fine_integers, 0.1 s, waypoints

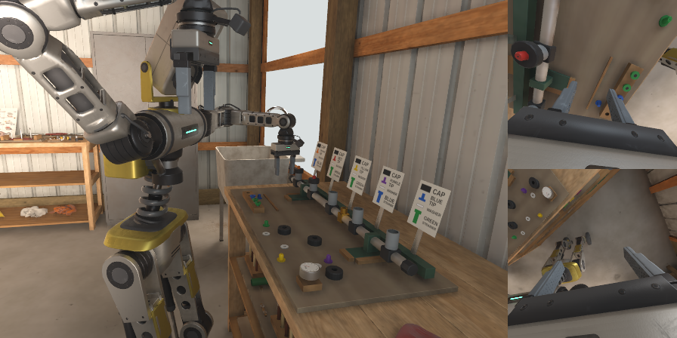R 256 -312 467, 0 0 -100, 0 -100 0, 110. L 335 450 166, 0 1 -100, -83 -56 0, 56. Base. Camera 482 -897 499, -19 95 -23, 98 21 2
25598,-31205,46726,-31391,-11,44,11000,33535,44998,16630,-27689,14726,34,5565,0,0,0

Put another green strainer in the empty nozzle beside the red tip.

25702,-31216,46737,-31392,-12,31,11000,29681,43524,15042,-30037,9330,39,5564,-27,0,5
